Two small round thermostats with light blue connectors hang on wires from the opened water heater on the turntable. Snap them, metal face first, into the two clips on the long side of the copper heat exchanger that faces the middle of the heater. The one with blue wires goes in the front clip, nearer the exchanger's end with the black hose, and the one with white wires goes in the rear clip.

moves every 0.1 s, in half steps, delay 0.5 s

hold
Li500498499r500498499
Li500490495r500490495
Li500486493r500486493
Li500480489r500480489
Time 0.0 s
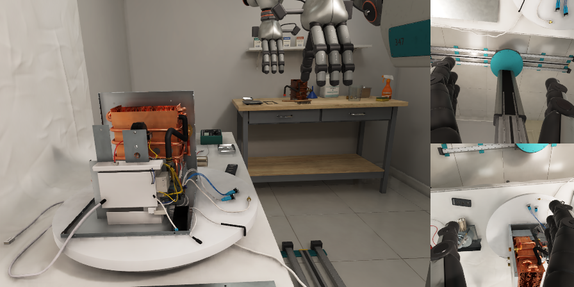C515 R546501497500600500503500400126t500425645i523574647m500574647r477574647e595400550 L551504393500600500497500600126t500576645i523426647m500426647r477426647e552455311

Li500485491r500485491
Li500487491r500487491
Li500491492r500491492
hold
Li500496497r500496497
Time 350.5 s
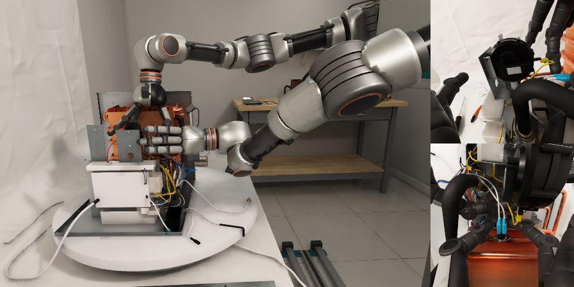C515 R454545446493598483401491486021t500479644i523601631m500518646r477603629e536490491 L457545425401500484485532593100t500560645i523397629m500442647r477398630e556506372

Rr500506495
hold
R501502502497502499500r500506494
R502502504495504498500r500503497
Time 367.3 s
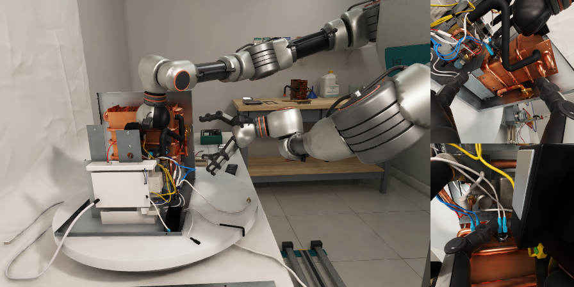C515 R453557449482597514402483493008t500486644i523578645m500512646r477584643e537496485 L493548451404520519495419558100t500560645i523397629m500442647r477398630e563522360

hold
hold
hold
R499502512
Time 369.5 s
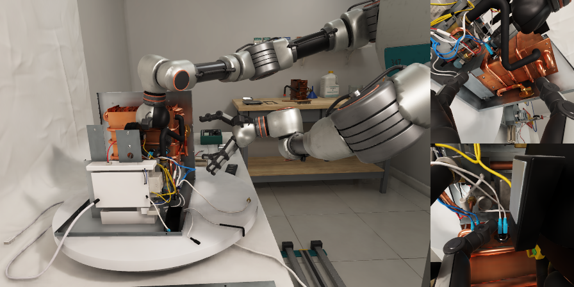C515 R453557449483598514402484494013t500485644i523578645m500515647r477586642e537496483 L493548452404520519495419559100t500560645i523397629m500442647r477398630e563522360

R495484489492498497500t500499501i500513492r500509494
R494478492492498497500i500510494r500509493
R495472494495498498500i500509494r500508494
R495468498496498500500i500508494r500506495e495478509
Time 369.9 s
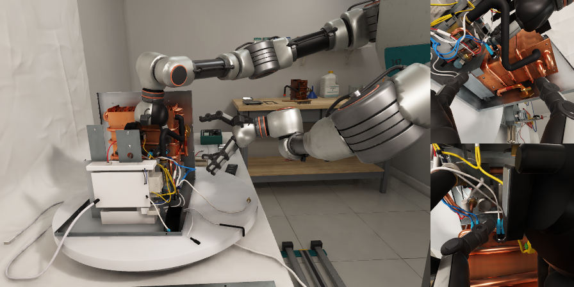C515 R452555447484598509401485493019t500481644i523582643m500518646r477588640e537495483 L493548452404520519495419558100t500560645i523397629m500442647r477398630e563522360

R499464498496500502500i500507494r500504496
R503460501498500505500i500505496m500500501
R508462498498502510500r500503497
R513464498500504513500
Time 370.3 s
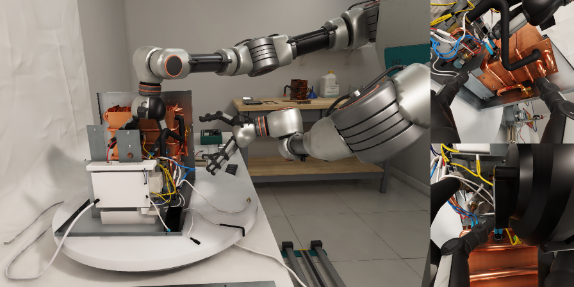C515 R451551445486599503401486492020t500480645i523594636m500518646r477597634e536492482 L493548452404520519495419558100t500560645i523397629m500442647r477398630e563522360

R516470497500504518500
R518474496501506520500
R519480493502508521500
R517484489502508519500r500504496
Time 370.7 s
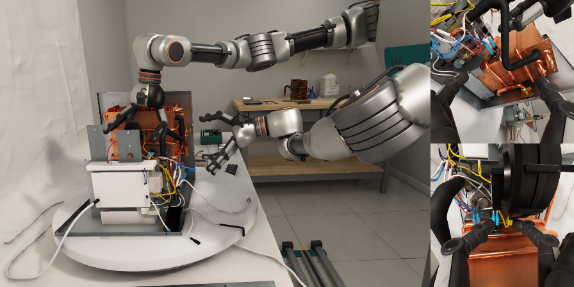C515 R451543445483599501402483492021t500480645i523602630m500519646r477599633e535489486 L493548452404520519495419558100t500560645i523397629m500442647r477398630e563522360

R516480483503506516500
R515474477504506513500
R516464470504504507500
R516454465504502503500e490476480
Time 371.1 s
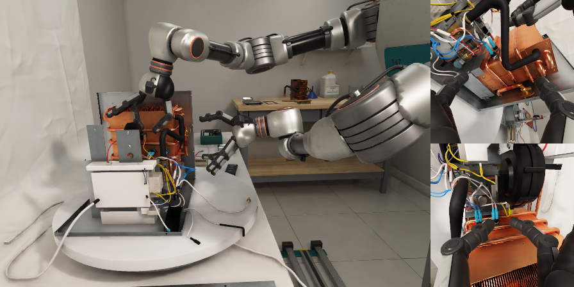C515 R455536444469595502405469496021t500480645i523602629m500518647r477600632e537491497 L493548452404520519495419559100t500560645i523397629m500442647r477398630e563522360

R518444460503504501500e487466473
R519438457502504499500
R520432459
R522428458
